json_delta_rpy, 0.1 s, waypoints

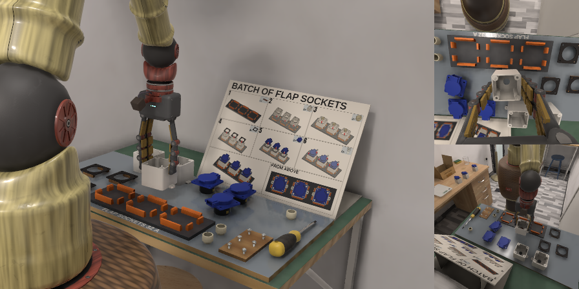R 605 276 108, 0 -1 -100, -10 100 0, 65. Camera -309 -507 559, 79 53 -31, 57 -82 5

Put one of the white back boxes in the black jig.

{"arm": {"position": {"x": -59.5, "y": 60.9, "z": 1.9}, "rotation": {"roll": 0.1, "pitch": -0.2, "yaw": 0.1}, "grip": 0.43}}
